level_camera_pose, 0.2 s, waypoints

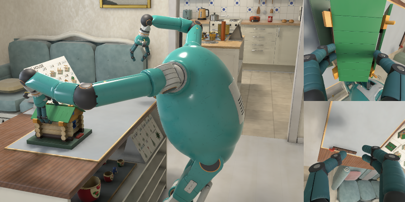R -83 383 2048, -23 95 19, -95 -19 -24, 34, tips 0 -26 145, 12 25 147, -12 25 147. L -450 515 1469, 16 82 55, 25 -57 78, 80, tips 0 51 146, 12 -47 147, -12 -47 147. Base. Camera 669, 0 30 95, 100 1 0
R479596762477595519405481476034t500500500i500500500m500500500 L387629617516582555525443578080t500500500i500500500m500500500 B500500500

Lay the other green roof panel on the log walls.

R479596763477595519405482475034t500499500 L387629617516582555525443578065t500490500i500507500m500507500
